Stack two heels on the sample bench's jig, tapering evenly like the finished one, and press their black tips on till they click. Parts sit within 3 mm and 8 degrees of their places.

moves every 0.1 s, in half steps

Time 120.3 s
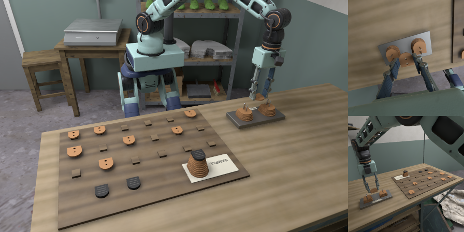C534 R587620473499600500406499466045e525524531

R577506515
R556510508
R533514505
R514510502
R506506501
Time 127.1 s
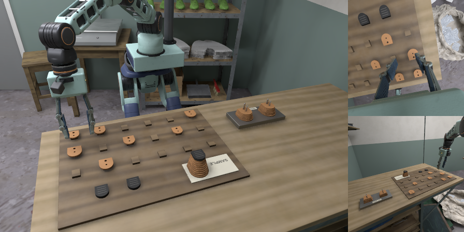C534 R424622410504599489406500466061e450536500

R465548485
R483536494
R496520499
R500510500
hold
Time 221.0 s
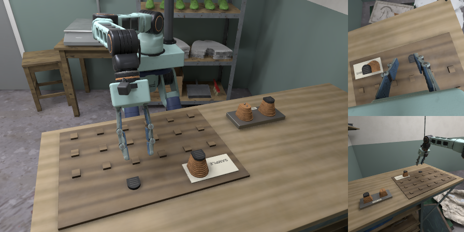C534 R476616383514589457405499468053e436564495

Re502510498
hold
hold
hold
hold
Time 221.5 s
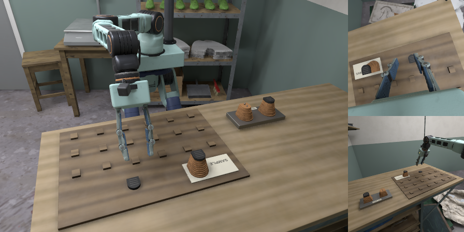C534 R476616383514589457405499468053e436565494

R500492500
R498486502e502500498
R498486502e500512498
R498494500
hold
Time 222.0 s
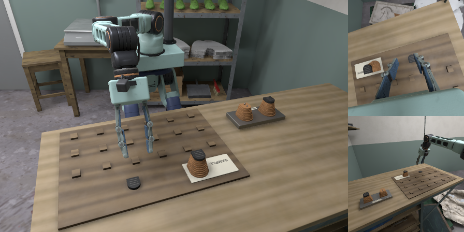C534 R475614383514589458405500468053e436566494

hold
R500502498
hold
hold
hold
R500494500e502484502
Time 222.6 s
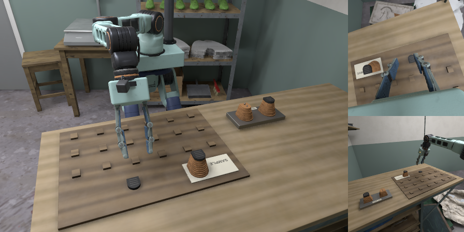C534 R475614383514589458405499468053e437566494

R498488500500502500500e501478504
R498486502e499484504
R498492500e500490502
hold
hold
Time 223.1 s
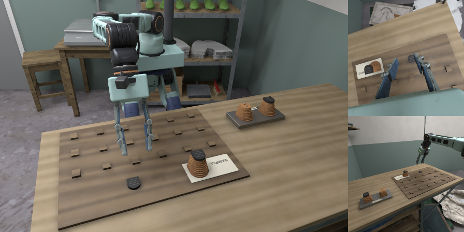C534 R475612383513589457405500469053e437562495

hold
R498504498
hold
hold
hold
R500494502
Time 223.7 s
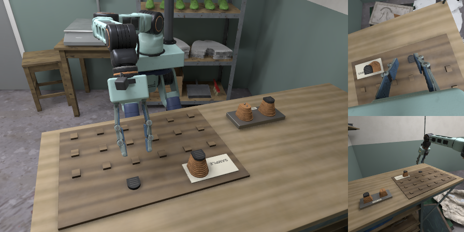C534 R475612383513589457405499469053e437563495

R500488502
R498486500
hold
R498498500500502500500
R500500500
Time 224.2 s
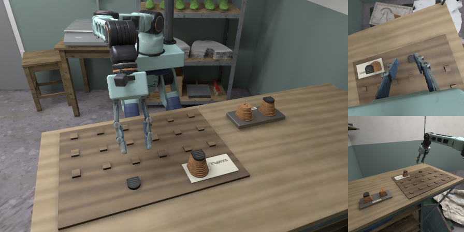C534 R475610383513589457405500470053e437562495

hold
hold
hold
R500500498498500500500
R499502496496502503500
R501504490496506503500
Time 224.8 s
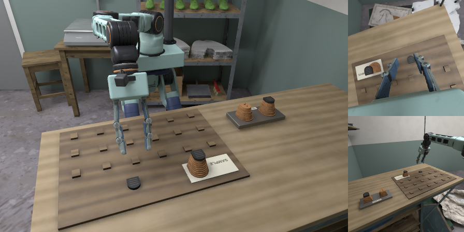C534 R474611382511589456404498471053e437562495

R504504485493510505500
R505504481489514506500
R504502475487516506500
R508502471483516507500e512488498
R514504470479516505500e510482499
